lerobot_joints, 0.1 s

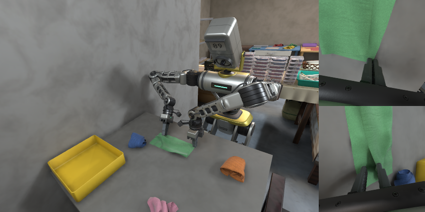R joints 87 78 -117 141 32 -51 -22, 369 -226 28, 56 20 -81, 78 20 59, 24. L joints 107 1 -122 106 101 -55 15, 328 -30 13, 0 0 -100, -99 -15 0, 3. Torso joints 331. Base. Camera 943 330 637, -63 -63 -45, -68 73 -8
{"right_j1.pos": 87.5, "right_j2.pos": 78.2, "right_j3.pos": -117.1, "right_j4.pos": 140.8, "right_j5.pos": 32.2, "right_j6.pos": -50.7, "right_j7.pos": -22.3, "right_grip.pos": 21, "left_j1.pos": 107.5, "left_j2.pos": 0.7, "left_j3.pos": -122.4, "left_j4.pos": 105.9, "left_j5.pos": 100.6, "left_j6.pos": -55.1, "left_j7.pos": 15.2, "left_grip.pos": 2, "t1.pos": 330.6, "forward.pos": 0.0, "left.pos": 0.0, "turn_left.pos": 0.0}

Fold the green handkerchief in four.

{"right_j1.pos": 87.6, "right_j2.pos": 77.8, "right_j3.pos": -116.9, "right_j4.pos": 140.4, "right_j5.pos": 32.7, "right_j6.pos": -50.7, "right_j7.pos": -22.4, "right_grip.pos": 32, "left_j1.pos": 107.3, "left_j2.pos": 0.7, "left_j3.pos": -122.6, "left_j4.pos": 105.8, "left_j5.pos": 100.6, "left_j6.pos": -55.1, "left_j7.pos": 15.2, "left_grip.pos": 6, "t1.pos": 330.5, "forward.pos": 0.0, "left.pos": 0.0, "turn_left.pos": 0.0}
